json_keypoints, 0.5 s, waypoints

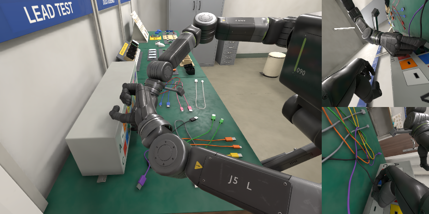R 643 16 31, 51 0 -86, 0 100 0, 0, tips 18 42 107, 19 53 108, 6 46 62, -10 44 56, -23 42 51. L 677 93 201, 90 -42 -6, 39 87 -32, 9, tips 18 -30 107, 18 -64 108, 6 -44 74, -10 -41 66, -21 -39 59. Base. Camera 569 463 431, -2 -83 -56, -100 4 -2
{"right": {"points": [582.0, 16.4, 134.0, 643.1, 6.3, 30.7, 643.0, 26.3, 30.7], "thumb": [17.8, 41.6, 107.2], "index": [19.2, 52.9, 108.0], "middle": [6.4, 45.7, 62.1], "ring": [-10.3, 43.6, 55.7], "little": [-22.6, 42.3, 50.7]}, "left": {"points": [568.2, 143.6, 207.4, 682.4, 105.4, 195.9, 671.0, 79.9, 205.3], "thumb": [17.7, -29.6, 106.5], "index": [17.6, -64.4, 107.7], "middle": [6.0, -43.7, 74.0], "ring": [-9.6, -40.5, 65.7], "little": [-21.5, -38.9, 59.2]}, "base": [0.0, 0.0, 0.000]}

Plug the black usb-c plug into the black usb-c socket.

{"right": {"points": [582.1, 2.3, 130.7, 649.1, 7.3, 30.8, 649.1, 27.7, 33.9], "thumb": [23.8, 70.9, 79.3], "index": [26.2, 24.5, 81.1], "middle": [6.4, 45.7, 61.8], "ring": [-10.5, 43.7, 55.6], "little": [-22.0, 42.2, 50.4]}, "left": {"points": [568.2, 143.7, 207.4, 682.3, 105.5, 195.9, 671.0, 80.2, 205.2], "thumb": [17.7, -30.2, 106.1], "index": [17.5, -63.5, 107.2], "middle": [5.7, -44.0, 74.2], "ring": [-9.7, -40.6, 65.2], "little": [-21.3, -38.8, 59.1]}}
